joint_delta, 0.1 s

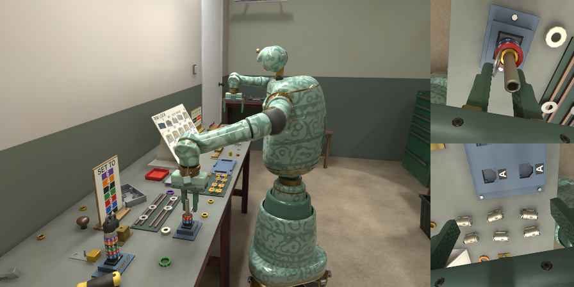R joints 132 82 -111 119 -122 118 -99, 399 -398 198, 1 0 -100, -100 -10 -1, 110. L joints 53 94 -59 69 126 -91 92, 341 703 81, 1 0 -100, 100 2 1, 24. Torso joints 265. Base. Camera 68 1474 558, 23 -93 -30, -97 -24 0

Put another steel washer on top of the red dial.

B500500500
